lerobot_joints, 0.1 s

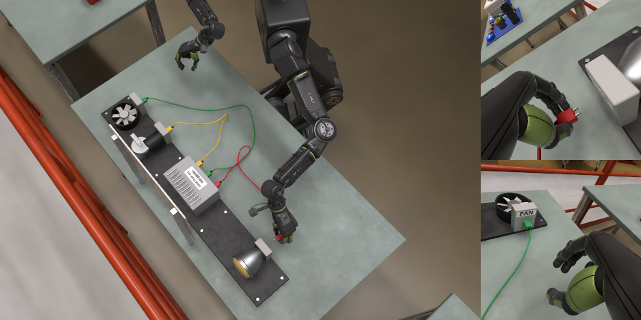R joints 80 10 -87 117 38 -106 125, 421 64 174, 16 26 -95, 93 -35 6, 30, tips 15 24 124, 23 69 125, 6 69 125, -10 40 66, -22 39 60. L joints -41 60 52 75 30 -76 89, 168 817 66, 14 11 -98, 48 -88 -3, 14, tips 15 -34 124, 23 -63 125, 6 -62 125, -10 -42 56, -22 -41 51. Torso joints 439. Base. Camera 325 1247 1787, -3 -41 -91, -99 16 -3
{"right_j1.pos": 80.0, "right_j2.pos": 9.6, "right_j3.pos": -87.1, "right_j4.pos": 117.1, "right_j5.pos": 38.3, "right_j6.pos": -105.6, "right_j7.pos": 124.7, "right_grip.pos": 31, "right_thumb_x.pos": 14.6, "right_thumb_y.pos": 24.4, "right_thumb_z.pos": 124.0, "right_index_x.pos": 23.2, "right_index_y.pos": 69.2, "right_index_z.pos": 125.2, "right_middle_x.pos": 6.4, "right_middle_y.pos": 69.2, "right_middle_z.pos": 125.5, "right_ring_x.pos": -10.1, "right_ring_y.pos": 40.0, "right_ring_z.pos": 65.8, "right_little_x.pos": -21.6, "right_little_y.pos": 38.9, "right_little_z.pos": 59.7, "left_j1.pos": -41.3, "left_j2.pos": 60.3, "left_j3.pos": 51.9, "left_j4.pos": 74.6, "left_j5.pos": 29.5, "left_j6.pos": -76.5, "left_j7.pos": 89.4, "left_grip.pos": 15, "left_thumb_x.pos": 15.1, "left_thumb_y.pos": -33.7, "left_thumb_z.pos": 124.1, "left_index_x.pos": 23.2, "left_index_y.pos": -63.5, "left_index_z.pos": 124.9, "left_middle_x.pos": 6.1, "left_middle_y.pos": -62.2, "left_middle_z.pos": 125.2, "left_ring_x.pos": -10.5, "left_ring_y.pos": -42.3, "left_ring_z.pos": 56.3, "left_little_x.pos": -21.8, "left_little_y.pos": -41.5, "left_little_z.pos": 50.7, "t1.pos": 439.4, "forward.pos": 0.0, "left.pos": 0.0, "turn_left.pos": 0.0}

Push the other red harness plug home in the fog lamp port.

{"right_j1.pos": 80.0, "right_j2.pos": 9.6, "right_j3.pos": -87.1, "right_j4.pos": 117.1, "right_j5.pos": 38.3, "right_j6.pos": -105.6, "right_j7.pos": 124.7, "right_grip.pos": 31, "right_thumb_x.pos": 14.7, "right_thumb_y.pos": 24.3, "right_thumb_z.pos": 124.0, "right_index_x.pos": 23.2, "right_index_y.pos": 69.2, "right_index_z.pos": 125.2, "right_middle_x.pos": 6.2, "right_middle_y.pos": 68.4, "right_middle_z.pos": 125.6, "right_ring_x.pos": -10.1, "right_ring_y.pos": 40.0, "right_ring_z.pos": 65.7, "right_little_x.pos": -21.4, "right_little_y.pos": 38.8, "right_little_z.pos": 59.7, "left_j1.pos": -40.3, "left_j2.pos": 61.2, "left_j3.pos": 50.1, "left_j4.pos": 73.7, "left_j5.pos": 29.1, "left_j6.pos": -76.2, "left_j7.pos": 90.4, "left_grip.pos": 0, "left_thumb_x.pos": 17.9, "left_thumb_y.pos": -62.5, "left_thumb_z.pos": 112.0, "left_index_x.pos": 21.5, "left_index_y.pos": -50.3, "left_index_z.pos": 120.4, "left_middle_x.pos": 5.4, "left_middle_y.pos": -46.9, "left_middle_z.pos": 118.3, "left_ring_x.pos": -10.2, "left_ring_y.pos": -42.1, "left_ring_z.pos": 56.5, "left_little_x.pos": -21.1, "left_little_y.pos": -40.7, "left_little_z.pos": 51.1, "t1.pos": 439.4, "forward.pos": 0.0, "left.pos": 0.0, "turn_left.pos": 0.0}
